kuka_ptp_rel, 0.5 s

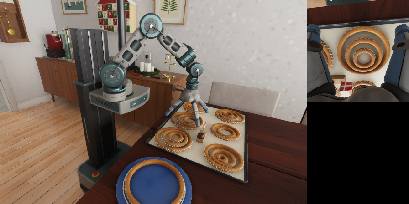R joints 57 -96 32 104 0 45 -6, 459 104 56, 0 -1 -100, 72 69 -1, 160, tips 0 -122 139, 121 0 140, 0 120 141, -121 0 139. Torso joints 531. Base. Camera 684 -660 478, -46 78 -41, 85 52 4

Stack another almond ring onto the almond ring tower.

PTP_REL {A1 -2.19, A2 0.07, A3 4.42, A4 -0.58, A5 -0.10, A6 -4.01, A7 2.73}
